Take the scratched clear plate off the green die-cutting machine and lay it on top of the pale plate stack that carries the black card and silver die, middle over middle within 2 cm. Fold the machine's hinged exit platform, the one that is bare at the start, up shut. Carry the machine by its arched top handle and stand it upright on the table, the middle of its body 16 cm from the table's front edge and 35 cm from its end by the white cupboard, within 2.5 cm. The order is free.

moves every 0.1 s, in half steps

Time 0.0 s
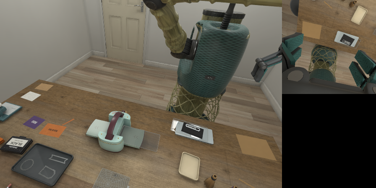C539 R613558344501600500404501529112e520510420

hold
R489508500500506500500
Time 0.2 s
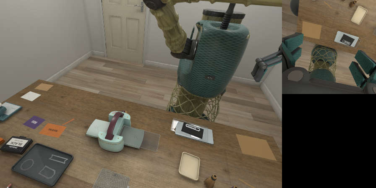C539 R613558344501600500404501530112e520510420

R470520500500516500500
R449530499500524500500
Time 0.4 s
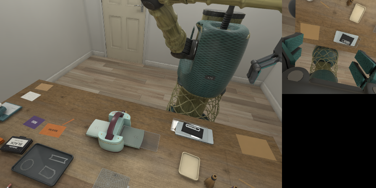C539 R609561344501600500407500537112e518511421

R435538498500532500500
R431542497500536500500
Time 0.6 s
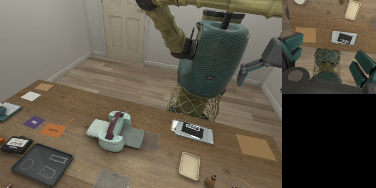C539 R602565344501600500412501548112e513512423

R429544498500536500500
R429544498500536500500
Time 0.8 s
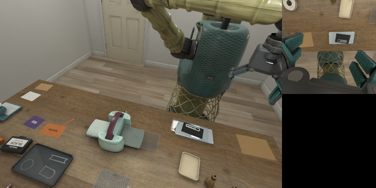C539 R594570343501600500420501560112e508514426

R429544498500536500500
R429544498501536502500
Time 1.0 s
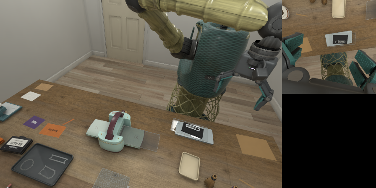C539 R586575343501600500429501570112e503515429

R429544498501536502500
R432542499500536500500
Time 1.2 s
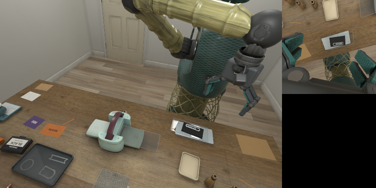C539 R580579343500600500437500577112e499517432

R430544500498536501500
R429544498499536503500
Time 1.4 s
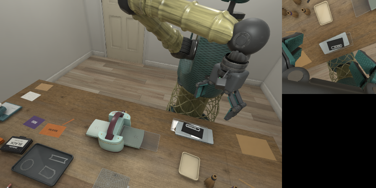C539 R570585343500600500451500587112e495519435

R431544497501534502500e473510525
R433546497500534500500
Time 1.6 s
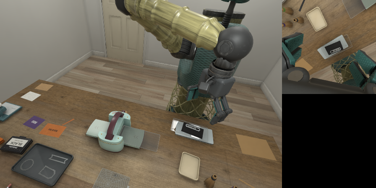C539 R565589342500600500460500591112e492520438

R432546499500536500500
R430548500500536500500
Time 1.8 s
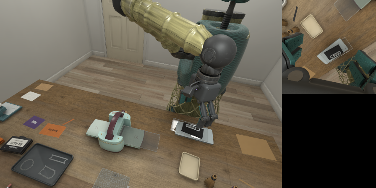C539 R555595342501600500476500597112e488522441

R431550497501536502500
R427554497501536502500
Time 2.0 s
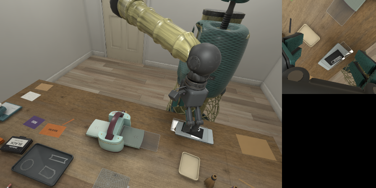C539 R547601342500600501489499599112e485524443

R422558496498534501500
R420562497498534501500
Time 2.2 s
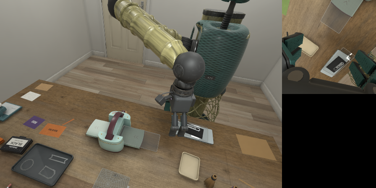C539 R538607342500600500502500600112e482527445

R423562498500536500500
R435554498501530502500
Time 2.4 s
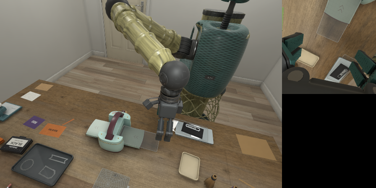C539 R530614342501600500516500599112e479531447

R451540499501522502500
R472522499498514501500
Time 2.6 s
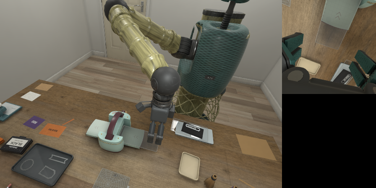C539 R525618341500600500523499597112e477533448

R490508502
hold
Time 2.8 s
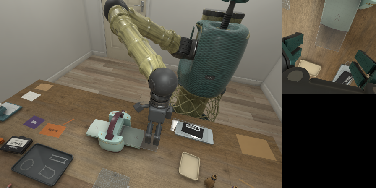C539 R524619342500600500524500597112e476533449

hold
hold
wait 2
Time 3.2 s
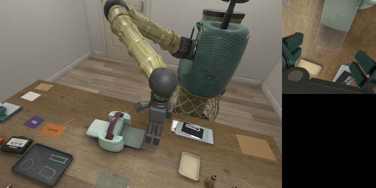C539 R525619342500600500524500597112e476533449

R504498499
hold
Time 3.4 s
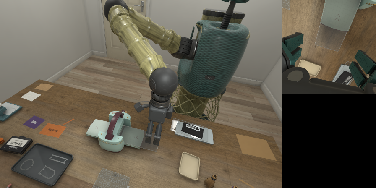C539 R525618342500600500524500597112e476533449

hold
R500502500500500500492
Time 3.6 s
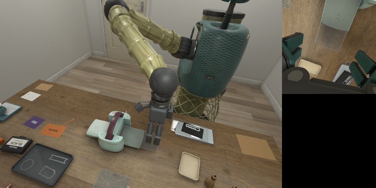C539 R525618341500600500524500597112e476533449

R496518501500502500500
R492536503
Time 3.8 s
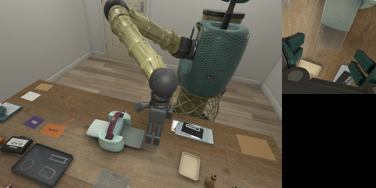C539 R525619341500600499524500597109e476534449

R489554504502504499500
R489560504
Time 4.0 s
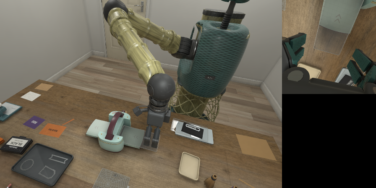C539 R524624342500600500525500597104e475536448

R492552503500504500500
R497538503
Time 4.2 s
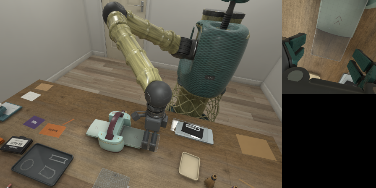C539 R522632342500600500527499596104e475538447

R499528503
R500524500
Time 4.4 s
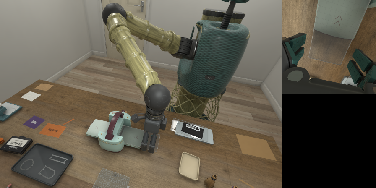C539 R522635342500600500527500596104e474539446

R500516500
R500506500
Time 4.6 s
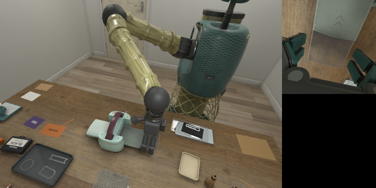C539 R522637342500600500527500596104e474540446

hold
hold
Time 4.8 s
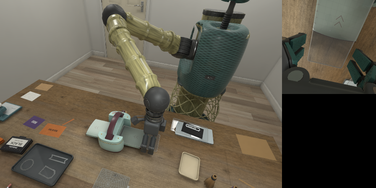C539 R522637342500600500527500596104e474540446

R500500500500500500478
hold
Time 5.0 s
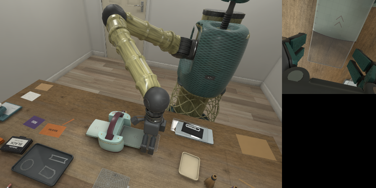C539 R522637342500600500527500596099e474540446

hold
hold
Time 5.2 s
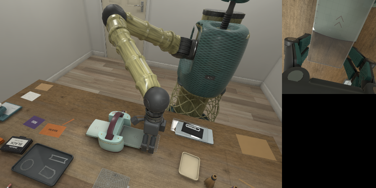C539 R522637342500600500527500596087e474540446

hold
hold
R512496498
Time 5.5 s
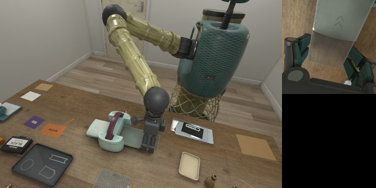C539 R522637342500600500527500596087e474540446

R528494494
R543492491
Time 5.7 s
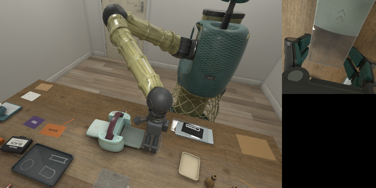C539 R526637342500600500528500596087e475539445

R552490490
R557484498
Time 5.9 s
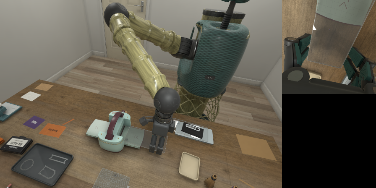C539 R531635341500600500528500596087e478538442

R565476508500502500500
R575470519500504500500
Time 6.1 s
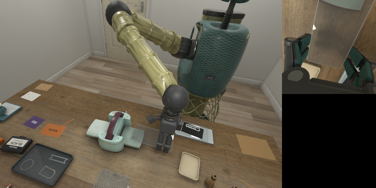C539 R539633342500600500529500596087e480536440

R585468529500504500500
R591474533500504500500
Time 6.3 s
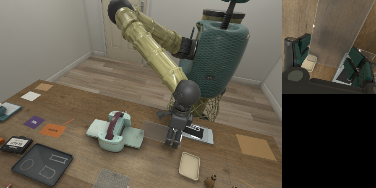C539 R548629345500600500530500595087e483532439

R593484534500506500500
R594492536500508500500
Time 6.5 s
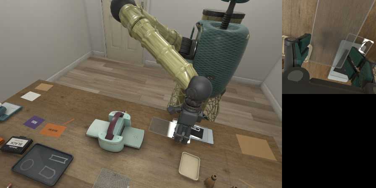C539 R558628349499600500533501595087e486528437

R594498536500508500500
R594502536501506497500
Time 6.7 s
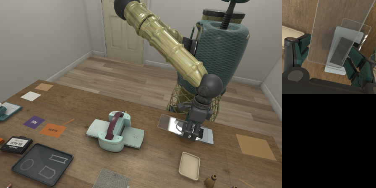C539 R569628353499600500535501594087e491525434

R593504534501506497500
R580504528500506500500
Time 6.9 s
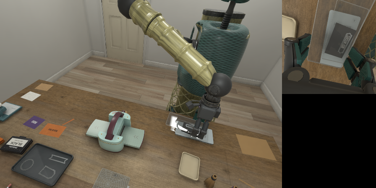C539 R578629357500600500538500593087e495522431

R559502523500504500500
R537502514
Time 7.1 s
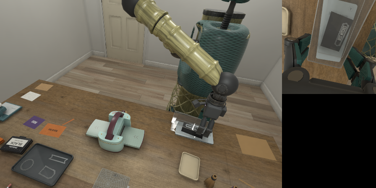C539 R584629359499600500539500592087e499520428

R515500505
R503500501
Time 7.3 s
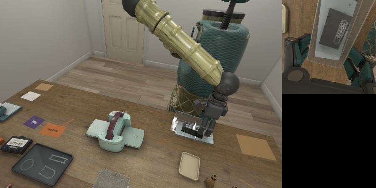C539 R585629359500600500539500592087e500520428

hold
hold
hold
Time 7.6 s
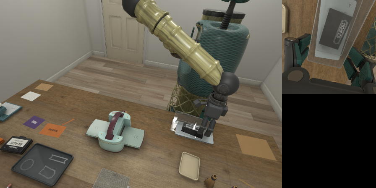C539 R585629359500600500539500592087e500520428

R507514502
R512530504500496500500
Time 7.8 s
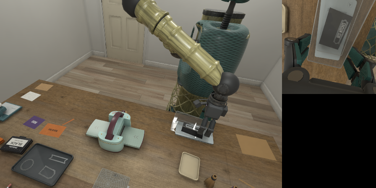C539 R586630359500600500539500592087e500520427

R514542503500494500500
R514542503500494500500e515510477
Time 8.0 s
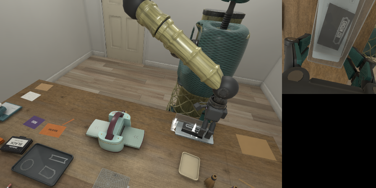C539 R587635360500600500536500593087e501522424

R510534505
R507524502500498500500
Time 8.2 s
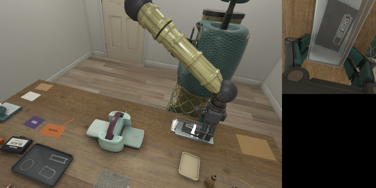C539 R588638360500600500535500594087e503523422

R503518501
R501516502
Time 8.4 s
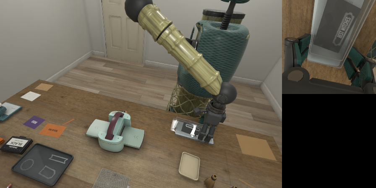C539 R589641360500600500535500594087e503524421

hold
R502502499
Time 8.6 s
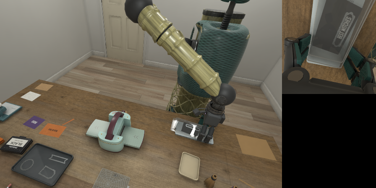C539 R589642360500600500535500594087e503524421

hold
R500500500
hold
